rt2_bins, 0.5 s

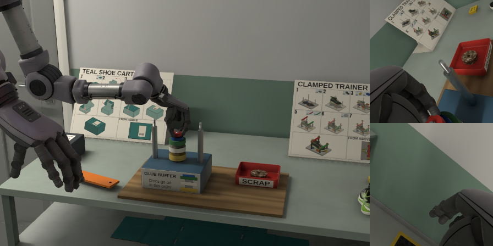R 487 -386 390, 0 0 -100, 100 0 0, 96, tips 15 -12 123, 26 105 124, 5 106 125, -16 106 122, -40 102 103. L 509 406 188, 0 0 -100, -65 -76 0, 20, tips 16 -28 124, 22 -63 125, 5 -63 125, -11 -40 63, -27 -38 57. Base. Camera 918 -1102 763, -23 91 -33, 97 25 0

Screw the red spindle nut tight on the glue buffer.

0 128 128 128 128 128 128 0 128 128 128 128 128 128 128 128 128 128 128 128 128 128 128 128 128 127 128 128 67 245 129 120 121 127 132 125 128 131 125 128 127 125 128 127 126 128 128 128
